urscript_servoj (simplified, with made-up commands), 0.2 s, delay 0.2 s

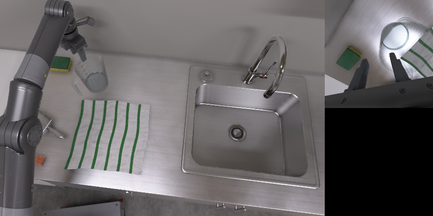R joints 14 51 -6 35 6 95 29, 763 -207 163, -2 2 -100, -73 -69 0, 46. Camera 118 -463 995, 41 -6 -91, -12 -99 1
servoj([0.2521, 0.8946, -0.1095, 0.6164, 0.0982, 1.6614, 0.4985])
rq_move(148)

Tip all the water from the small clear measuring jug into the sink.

servoj([0.2532, 0.9509, -0.1076, 0.6320, 0.0971, 1.6945, 0.4976])
rq_move(217)
